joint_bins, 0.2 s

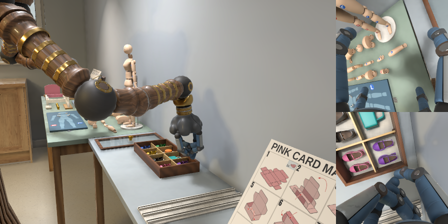R joints 48 51 -87 91 47 -86 98, 718 -221 73, 14 2 -99, 55 -84 6, 0, tips 0 36 114, 20 0 179, 1 -8 139, 10 -1 160. L joints 107 69 -129 144 8 -81 165, 447 467 180, 52 35 -78, 45 -89 -10, 195, tips 0 110 179, 110 0 179, 0 -110 179, -110 0 179. Torso joints 461. Base. Camera 278 -1301 500, 30 93 -21, 95 -31 0

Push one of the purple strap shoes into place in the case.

107 144 113 119 129 122 91 0 128 128 128 128 128 128 128 128 128 128 128 128 128 128 128 128 128 128 128 255 128 128 128 128 128 128 128 128 128 128 128 128 129 128 128 128
